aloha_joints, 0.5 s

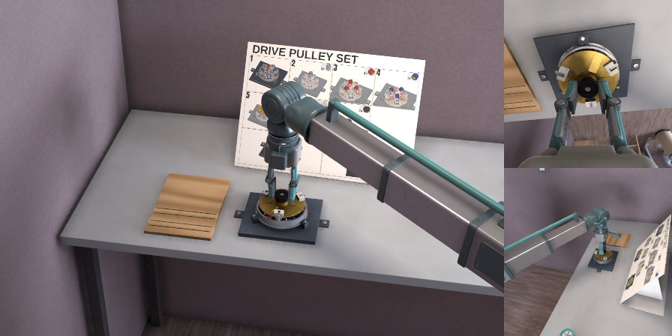R joints 36 95 173 172 0 -95 57, 696 -475 79, 0 0 -100, -100 6 0, 31. Torso joints 525. Base. Camera 457 972 1185, 17 -80 -58, -98 -20 0
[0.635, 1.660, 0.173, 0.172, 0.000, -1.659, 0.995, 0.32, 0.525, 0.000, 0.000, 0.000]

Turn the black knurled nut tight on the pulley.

[0.634, 1.660, 0.173, 0.172, -0.001, -1.659, 2.286, 0.00, 0.525, 0.000, 0.000, 0.000]
